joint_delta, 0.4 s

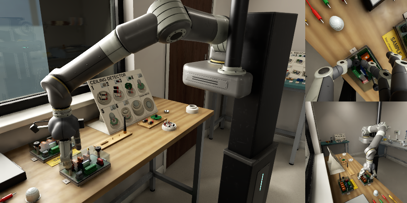R joints -101 78 -52 76 47 68 44, 271 615 82, 0 0 -100, 90 -44 0, 24, tips 0 -24 176, 30 95 176, 0 23 178, -30 94 176. Torso joints 964. Base. Camera -462 858 550, 71 -62 -32, -66 -75 1

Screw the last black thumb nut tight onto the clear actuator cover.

R549447601504412425079507t500497500i500526484m500503500r500527483 B500500500
